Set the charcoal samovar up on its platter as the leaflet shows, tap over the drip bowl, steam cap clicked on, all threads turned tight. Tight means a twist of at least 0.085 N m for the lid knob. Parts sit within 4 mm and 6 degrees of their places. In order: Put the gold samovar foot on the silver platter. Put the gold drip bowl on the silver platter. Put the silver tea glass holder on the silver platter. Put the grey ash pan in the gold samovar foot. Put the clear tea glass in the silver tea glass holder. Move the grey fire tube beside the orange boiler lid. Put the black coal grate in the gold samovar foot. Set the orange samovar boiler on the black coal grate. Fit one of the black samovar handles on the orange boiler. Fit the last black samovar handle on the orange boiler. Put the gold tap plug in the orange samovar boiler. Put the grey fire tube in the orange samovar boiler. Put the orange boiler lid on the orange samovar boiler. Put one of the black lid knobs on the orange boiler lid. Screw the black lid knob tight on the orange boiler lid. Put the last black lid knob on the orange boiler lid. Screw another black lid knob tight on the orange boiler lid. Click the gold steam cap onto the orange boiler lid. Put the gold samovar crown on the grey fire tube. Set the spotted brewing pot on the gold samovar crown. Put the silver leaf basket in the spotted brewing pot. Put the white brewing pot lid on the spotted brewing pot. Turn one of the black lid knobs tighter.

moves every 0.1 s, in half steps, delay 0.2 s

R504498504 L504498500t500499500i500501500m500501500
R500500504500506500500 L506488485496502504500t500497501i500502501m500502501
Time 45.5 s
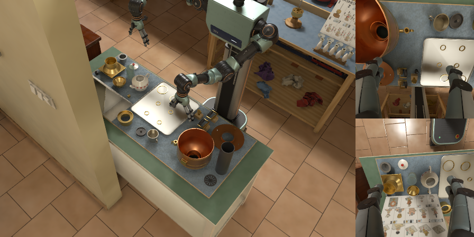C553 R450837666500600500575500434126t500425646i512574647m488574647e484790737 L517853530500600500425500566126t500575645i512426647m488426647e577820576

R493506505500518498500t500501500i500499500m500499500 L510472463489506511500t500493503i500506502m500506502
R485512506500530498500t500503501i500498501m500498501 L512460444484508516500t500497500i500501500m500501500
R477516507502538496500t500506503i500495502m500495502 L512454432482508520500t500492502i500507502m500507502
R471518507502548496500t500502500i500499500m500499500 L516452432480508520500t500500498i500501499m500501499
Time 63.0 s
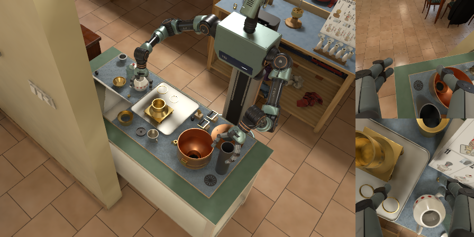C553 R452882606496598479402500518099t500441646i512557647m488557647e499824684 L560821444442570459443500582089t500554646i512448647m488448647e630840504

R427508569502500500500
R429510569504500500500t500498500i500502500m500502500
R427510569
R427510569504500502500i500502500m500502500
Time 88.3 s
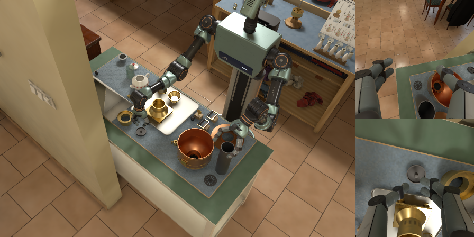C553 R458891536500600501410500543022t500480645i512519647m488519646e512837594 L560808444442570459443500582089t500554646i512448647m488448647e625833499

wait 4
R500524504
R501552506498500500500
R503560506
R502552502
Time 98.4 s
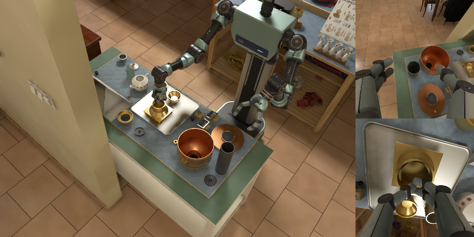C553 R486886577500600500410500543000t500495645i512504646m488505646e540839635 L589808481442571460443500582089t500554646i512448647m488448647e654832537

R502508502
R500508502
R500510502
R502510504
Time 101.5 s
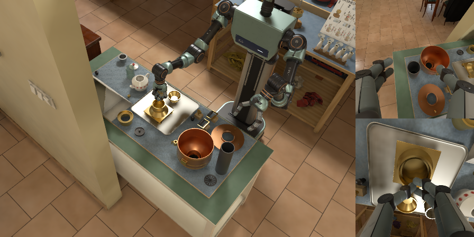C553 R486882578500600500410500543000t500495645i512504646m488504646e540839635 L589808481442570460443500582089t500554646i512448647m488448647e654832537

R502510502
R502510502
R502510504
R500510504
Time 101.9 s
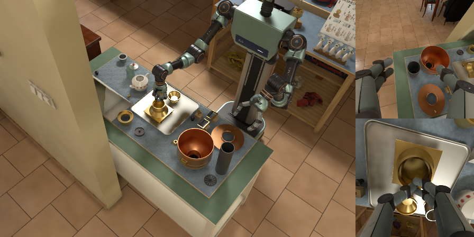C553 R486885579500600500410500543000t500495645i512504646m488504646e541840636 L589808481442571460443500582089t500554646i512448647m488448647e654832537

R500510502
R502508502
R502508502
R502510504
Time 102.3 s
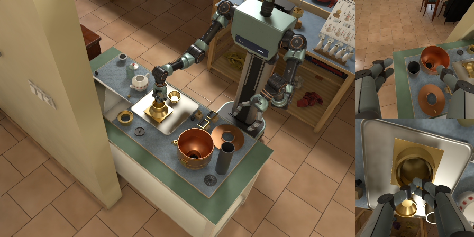C553 R486887579500600500410500543000t500495645i512504646m488504646e541841636 L589808481442571460443500582089t500554646i512448647m488448647e654832537

R502510504
R500498502
R500494504
hold
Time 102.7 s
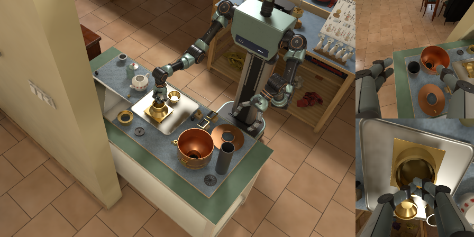C553 R486889578500600500410500543000t500495645i512504646m488503646e541841636 L589808481442571460443500582089t500554646i512448647m488448647e654832537

hold
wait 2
R503496506
R503482506
R500468504
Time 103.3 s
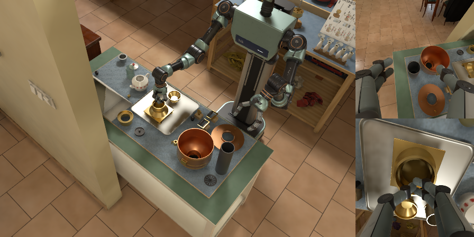C553 R486888578500600500410500543000t500495645i512504646m488504646e541841636 L589808481442571460443500582089t500554646i512448647m488448647e654832537

R500462502
R502464502
R502476502
hold
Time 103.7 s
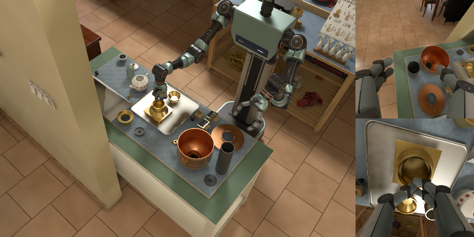C553 R486882579500600500410500543000t500495645i512504646m488504646e541840636 L589808481442570460443500582089t500554646i512448647m488448647e654832537

hold
hold
R502500504
R503502508500502500500
R505504509
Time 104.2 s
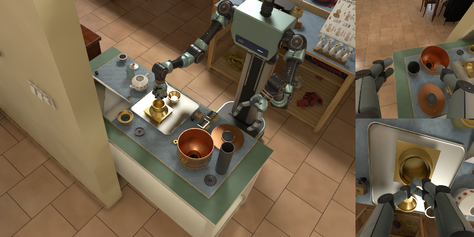C553 R486881579500600500410500543000t500495645i512504646m488504646e540840636 L589808481442571460443500582089t500554646i512448647m488448647e654832537

R505506507
R503508506
R502508504
R502508504
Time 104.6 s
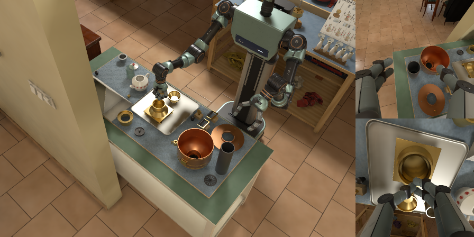C553 R487883580500600500410500544000t500495645i512504646m488504646e541841637 L589808481442570460443500582089t500554646i512448647m488448647e654832537

R502510502
R500510502
R500508502
R502508502
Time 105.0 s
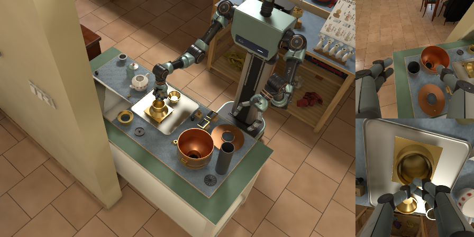C553 R487885580500600500410500544000t500495645i512504646m488504646e541842637 L589808481442571460443500582089t500554646i512448647m488448647e654832537

R502510504
R502512504
R502498502
hold
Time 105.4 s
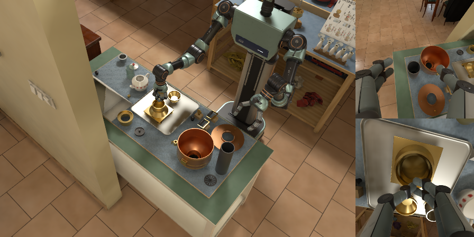C553 R487886580499600500410500544000t500495645i512504646m488503645e541842637 L589808481442570459443500582089t500554646i512448647m488448647e654832537

hold
hold
hold
hold
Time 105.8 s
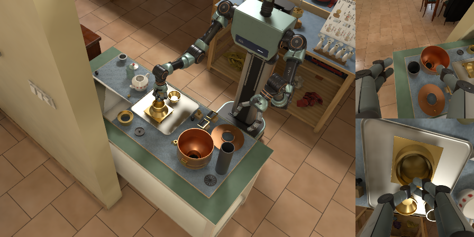C553 R487886580500600500410500544000t500495645i512504646m488504646e541842637 L588808481442571460443500582089t500554646i512448647m488448647e654832537

R502482502
R502466502
R500460502500500500500
R500466502
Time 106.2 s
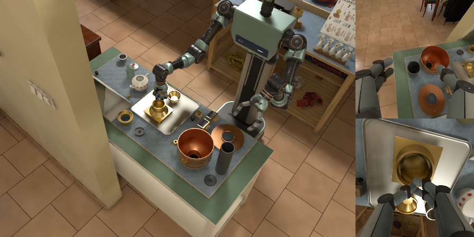C553 R487883580500600500410500544000t500495645i512504646m488504646e541841637 L588808481442571460443500582089t500554646i512448647m488448647e654832537

R502482502
R502494502
hold
hold
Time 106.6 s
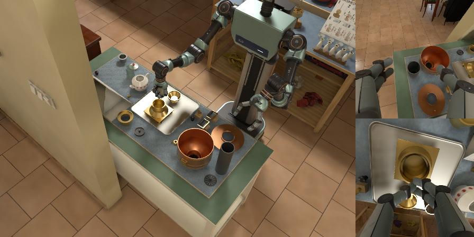C553 R487878580500600500410500544000t500495645i512504646m488504646e540840636 L589808481442571460443500582089t500554646i512448647m488448647e654832537

B503500500
B511499500
B523497500
B535496500
R494504497 B544495501
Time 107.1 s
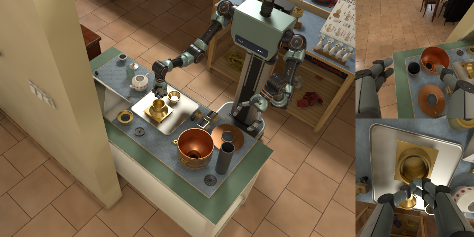C553 R485878578500600500410500544000t500495645i512504646m488504646e537840633 L586807479441570459443500582089t500554646i512448647m488448647e650832534

B550494501
B552494500
B552494500
B548494501
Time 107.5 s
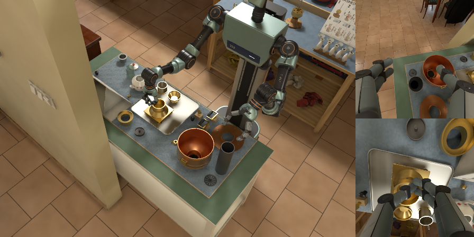C553 R468879562500600500410500543000t500495645i512504646m488504646e521840618 L569808463442571460443500582089t500554646i512448647m488448647e635832519

B540495501
B532497500
B521498500
hold
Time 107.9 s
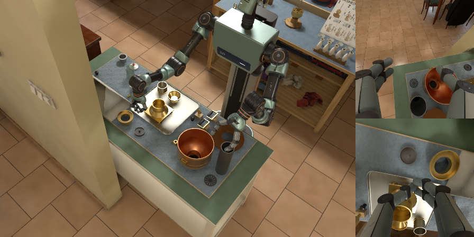C553 R454879549501600500410500543000t500495645i512504646m488504646e508840606 L556809450442571460443500582089t500554646i512448647m488448647e622833507

hold
hold
hold
hold
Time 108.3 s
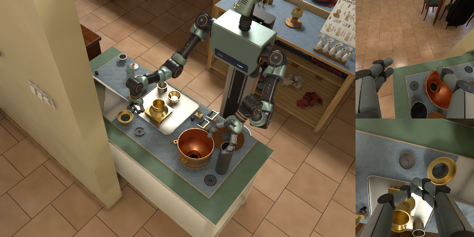C553 R454878549500600500410500543000t500495645i512504646m488504646e507840605 L556808450442570459443500582089t500554646i512448647m488448647e620833505

hold
hold
hold
hold
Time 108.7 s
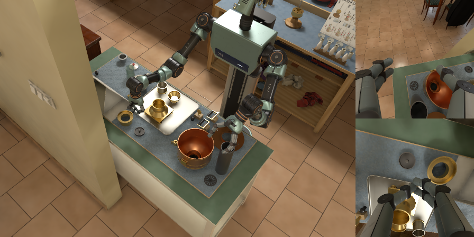C553 R453879548500600500410500543000t500495645i512504646m488504646e506840604 L555808449442571459443500582089t500554646i512448647m488448647e620832505

hold
R505510491
R507524477t500500499i500499500m500500499
R509526473t500495500i500505500m500506500
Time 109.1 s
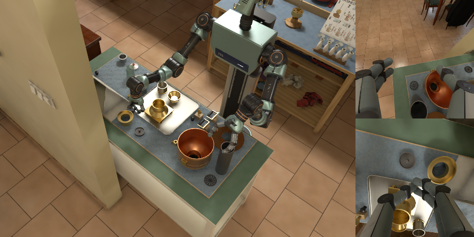C553 R454879547500600500410500543000t500495645i512504646m488504646e507840604 L555808450442570459443500582089t500554646i512448647m488448647e620832505

R509524475t500495501m500505501
R509526477t500489501i500512500m500511501
R509526477t500495501i500505501m500505501
R507524475t500491500i500509501m500509500
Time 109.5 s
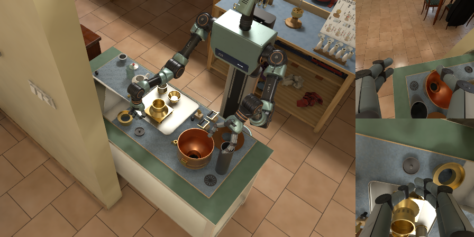C553 R456886541500600500410500543004t500489645i512510646m488510647e508838600 L555808449442571459443500582089t500554646i512448647m488448647e620832505

R507522477
R507514487i500505500
hold
hold
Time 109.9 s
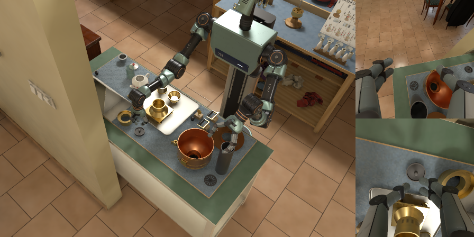C553 R457891536500600500410500543021t500481645i512518647m488518647e509835597 L555808449442571459443500582089t500554646i512448647m488448647e620832505

hold
hold
hold
R498526500
R496552500498500502500
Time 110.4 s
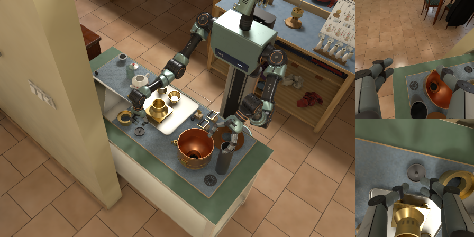C553 R457891536500600500410500543022t500480645i512519647m488519647e509835597 L555808450442570459443500582089t500554646i512448647m488448647e620832505

R498560500
R500554502
R500542502
R500526502
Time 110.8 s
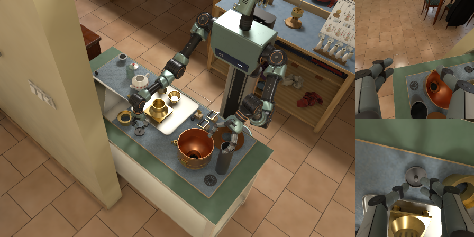C553 R456901536500600500410500543022t500480645i512519647m488519647e508834596 L555808449442571459443500582089t500554646i512448647m488448647e620832505

R502512504
R502502504
hold
hold
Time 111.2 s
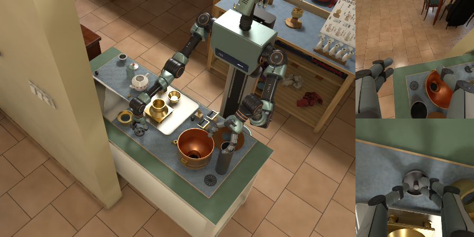C553 R456907536499600500410500543022t500480645i512519647m488519647e508832595 L555808449442570459443500582089t500554646i512448647m488448647e620832505

hold
hold
R503496506
hold
hold
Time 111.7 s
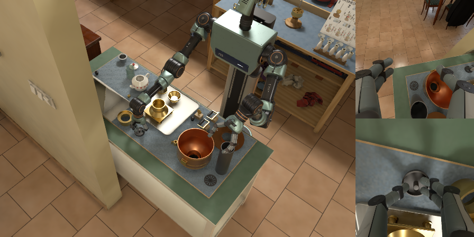C553 R456907536499600499410500543022t500480645i512519647m488519647e508832595 L555808449442571459443500582089t500554646i512448647m488448647e620832505

hold
R504496504502500498500
R506496503t500504500i500495500m500496500
Rt500505500m500495500
